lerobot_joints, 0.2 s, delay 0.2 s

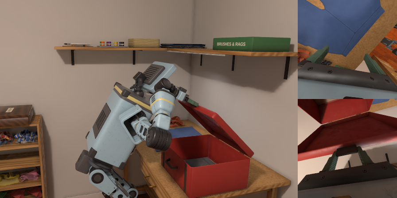R joints 149 91 -52 140 -84 92 -131, 346 -367 454, 88 3 -47, -3 100 1, 60. L joints 134 63 -80 130 110 -103 -1, 370 267 242, 0 0 -100, -94 -34 0, 110. Torso joints 371. Base. Camera -280 -1638 767, 27 94 -21, 96 -28 2
{"right_j1.pos": 149.4, "right_j2.pos": 91.1, "right_j3.pos": -52.0, "right_j4.pos": 139.9, "right_j5.pos": -84.0, "right_j6.pos": 91.9, "right_j7.pos": -131.5, "right_grip.pos": 54, "left_j1.pos": 134.3, "left_j2.pos": 63.5, "left_j3.pos": -80.2, "left_j4.pos": 129.8, "left_j5.pos": 110.1, "left_j6.pos": -102.7, "left_j7.pos": -0.9, "left_grip.pos": 100, "t1.pos": 370.5, "forward.pos": 0.0, "left.pos": 0.0, "turn_left.pos": 0.0}

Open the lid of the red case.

{"right_j1.pos": 147.9, "right_j2.pos": 85.7, "right_j3.pos": -52.5, "right_j4.pos": 135.1, "right_j5.pos": -87.7, "right_j6.pos": 93.0, "right_j7.pos": -131.9, "right_grip.pos": 52, "left_j1.pos": 134.2, "left_j2.pos": 63.4, "left_j3.pos": -80.2, "left_j4.pos": 129.6, "left_j5.pos": 110.0, "left_j6.pos": -102.7, "left_j7.pos": -1.0, "left_grip.pos": 100, "t1.pos": 370.5, "forward.pos": 0.1, "left.pos": 0.0, "turn_left.pos": 0.0}
